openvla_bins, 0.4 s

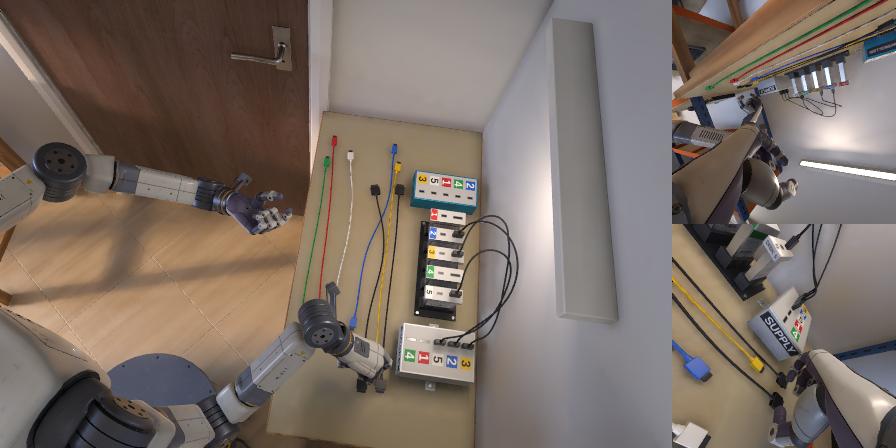R 58 321 1129, -7 67 74, 99 12 -2, 22, tips 16 21 106, 17 73 107, 6 44 74, -10 40 66, -22 39 59. L -117 -42 1119, 66 -26 -70, -52 -83 -19, 11, tips 15 -29 124, 15 -65 125, 6 -44 74, -10 -40 66, -21 -39 59. Base. Camera 2000, 4 -40 -91

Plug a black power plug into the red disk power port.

127 130 132 129 129 131 60 128 128 128 128 128 128 128 128 128 128 128 128 128 128 128 128 128 128 128 128 128 28 128 128 128 128 128 128 128 128 128 128 128 128 128 128 128 128 128 128
